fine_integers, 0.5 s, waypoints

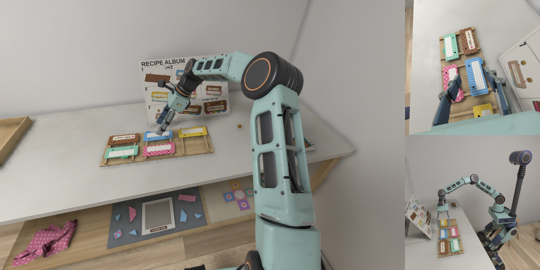R 626 246 78, -4 57 -82, 100 7 0, 67. Base. Camera 3 127 579, 73 -7 -68, -10 -99 0
62620,24640,7814,-17957,-19264,-5646,6698,0,0,0

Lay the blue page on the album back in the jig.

62975,26184,3685,-18070,-19183,-5720,6698,-1,0,0
